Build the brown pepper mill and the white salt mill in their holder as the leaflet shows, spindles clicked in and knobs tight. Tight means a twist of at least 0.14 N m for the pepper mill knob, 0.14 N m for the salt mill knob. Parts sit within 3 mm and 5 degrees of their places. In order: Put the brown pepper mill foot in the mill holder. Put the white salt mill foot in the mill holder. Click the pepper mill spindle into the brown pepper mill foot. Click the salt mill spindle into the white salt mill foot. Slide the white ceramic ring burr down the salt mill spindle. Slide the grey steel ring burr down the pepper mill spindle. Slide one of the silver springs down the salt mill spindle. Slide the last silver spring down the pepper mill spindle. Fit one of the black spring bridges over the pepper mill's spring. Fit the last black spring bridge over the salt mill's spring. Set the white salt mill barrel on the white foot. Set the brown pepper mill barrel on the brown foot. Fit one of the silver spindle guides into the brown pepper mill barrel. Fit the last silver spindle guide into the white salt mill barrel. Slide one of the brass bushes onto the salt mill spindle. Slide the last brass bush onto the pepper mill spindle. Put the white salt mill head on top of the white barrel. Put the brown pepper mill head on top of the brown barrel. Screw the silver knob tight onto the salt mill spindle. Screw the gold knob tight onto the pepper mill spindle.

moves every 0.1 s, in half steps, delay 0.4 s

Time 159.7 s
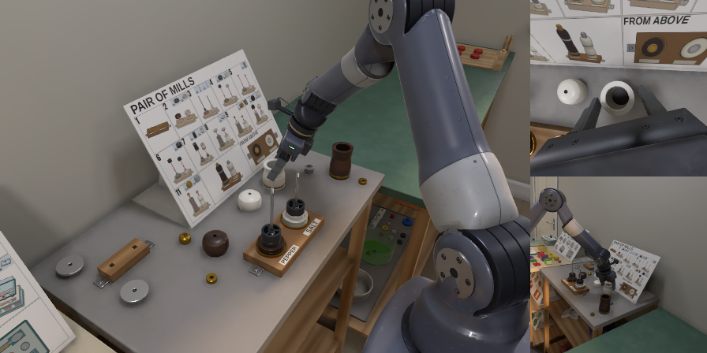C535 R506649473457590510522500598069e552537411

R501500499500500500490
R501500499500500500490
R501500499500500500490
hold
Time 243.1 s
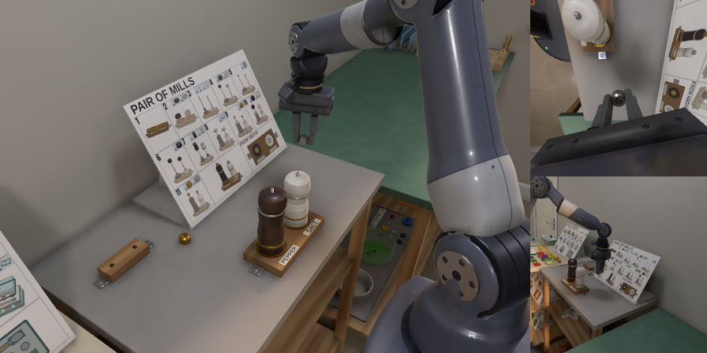C535 R522622462501600501402500521024e554525396

R487498450499408501500
R487498450500410500500
R487498450500410500500
R487498452499412501500
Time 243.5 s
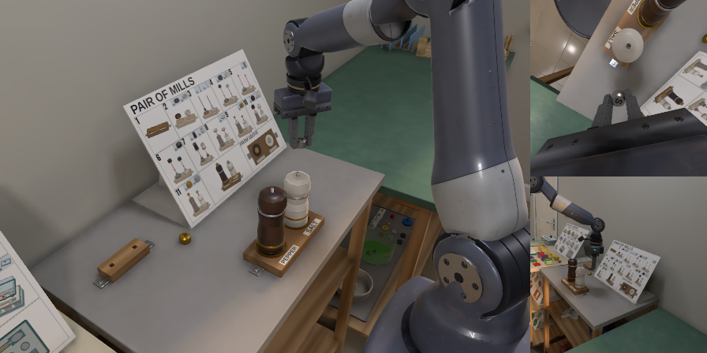C535 R519618451501600500411501454024e555520387

R490500461497428500500
R492500471499448499500
R497500483500472500500
R500498494500490500500
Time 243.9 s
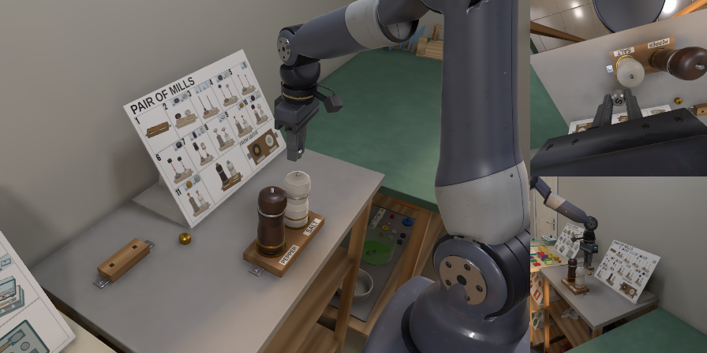C535 R516618441500600501460501408024e556517380

hold
hold
hold
hold
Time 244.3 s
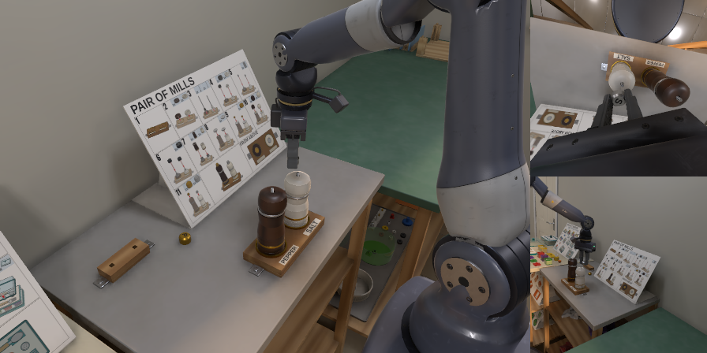C535 R514618435501600500492500400024e556516377

R501500501
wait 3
R508502491
R515504484
R515508484
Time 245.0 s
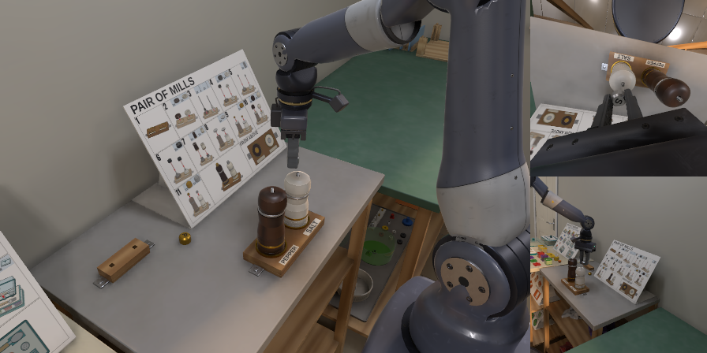C535 R515618436501600500492500400024e556516377

R511514488
R505516494
R501516499
R501512499
R501508499
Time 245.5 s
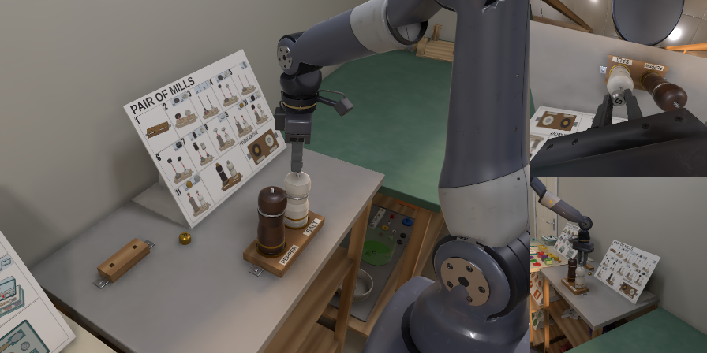C535 R517620433501600500492500400024e557515375

hold
hold
R501504501500520500500
R501504501500544500500
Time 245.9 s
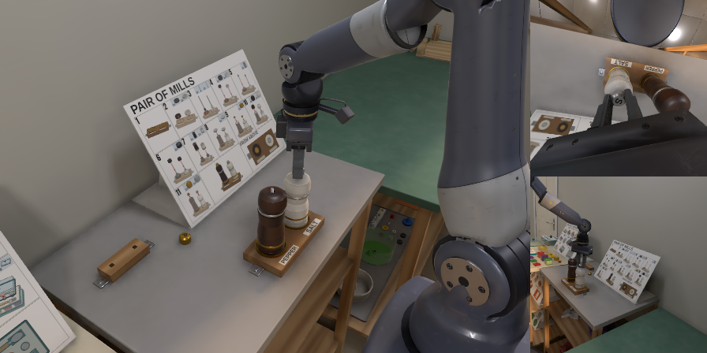C535 R517623432501600500492500400024e557515376

R501504501500572500500
R500504500500592500500
R500504500500598500500
R500504500501600499500
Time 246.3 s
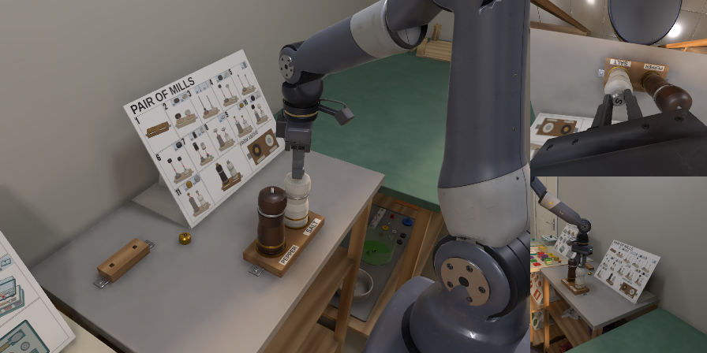C535 R517623432500600500477500403024e557515376

R501504501501600499500
R501504501500600500500
R501504501500600500500
R500504500501602499500
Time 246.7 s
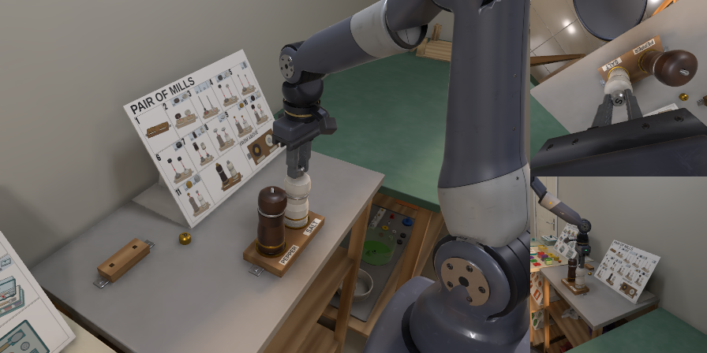C535 R517623432500600499425500433024e557515376

R500504500501602499500
R501504501500602500500
R501504501500602500500
R501504501501600499500
